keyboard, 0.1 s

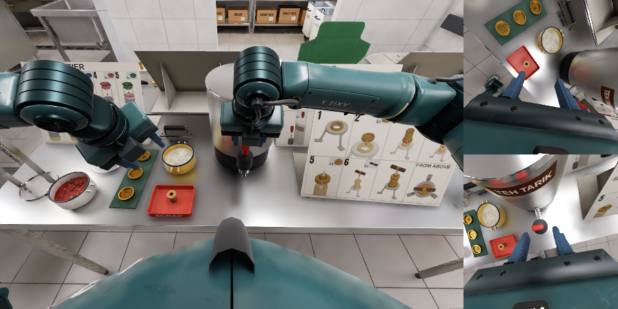R 39 318 329, 3 92 39, 100 0 -6, 46. L -183 309 282, 5 90 42, 73 -32 60, 60. Base. Head 0 48. Camera 560, 0 74 67, 100 0 0

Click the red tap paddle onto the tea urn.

R> d18 r5 s6 q1
